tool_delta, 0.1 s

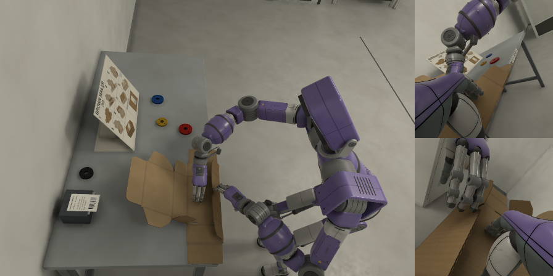R 101 1259 734, -2 100 -1, -1 -1 -100, 96, tips 15 -12 123, 21 106 124, 4 108 125, -13 107 121. L 227 1228 676, -16 94 29, 61 33 -72, 96, tips 15 12 123, 21 -106 124, 4 -107 125, -15 -112 121. Base. Camera 2054, 8 77 63, 99 -11 0

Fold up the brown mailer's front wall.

R504497513506502500493t500500500i500500500m501492503r499499500 L537526501512530490499t500500500i500500501m501500500r497503501 B500500500
